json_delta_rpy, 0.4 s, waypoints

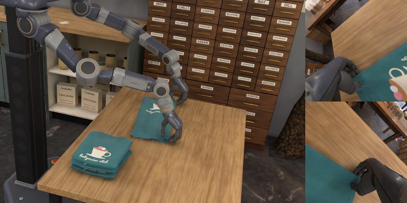R 671 -141 822, -28 -3 -96, 95 12 -29, 23, tips 15 28 124, 21 67 125, 4 67 125, -13 66 122, -28 66 109. L 625 217 822, -28 -3 -96, -95 -12 29, 23, tips 15 -28 124, 21 -66 125, 4 -67 125, -12 -65 121, -28 -67 110. Base. Camera 897 -1461 1642, -20 87 -44, 96 27 9

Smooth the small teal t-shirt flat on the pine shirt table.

{"right": {"position": {"x": 2.8, "y": 0.4, "z": 0.9}, "rotation": {"roll": 0.1, "pitch": -2.5, "yaw": 0.0}, "grip": 0.28, "thumb": {"thumb_x": 0.0, "thumb_y": -2.0, "thumb_z": 0.3}, "index": {"index_x": 0.0, "index_y": 1.0, "index_z": 0.1}, "middle": {"middle_x": 0.0, "middle_y": 0.7, "middle_z": 0.1}, "ring": {"ring_x": -0.1, "ring_y": 1.7, "ring_z": 0.0}, "little": {"little_x": 0.0, "little_y": 4.2, "little_z": 0.0}}, "left": {"position": {"x": 3.2, "y": 0.7, "z": 0.2}, "rotation": {"roll": 0.6, "pitch": -2.6, "yaw": 0.0}, "grip": 0.28, "thumb": {"thumb_x": 0.0, "thumb_y": 2.1, "thumb_z": 0.0}, "index": {"index_x": 0.2, "index_y": -0.9, "index_z": 0.1}, "middle": {"middle_x": 0.0, "middle_y": -0.7, "middle_z": 0.1}, "ring": {"ring_x": 0.0, "ring_y": -3.0, "ring_z": 0.0}, "little": {"little_x": 0.4, "little_y": -2.5, "little_z": 0.0}}, "base": {"forward": 0.0, "left": 0.1, "turn_left": 0.0}}
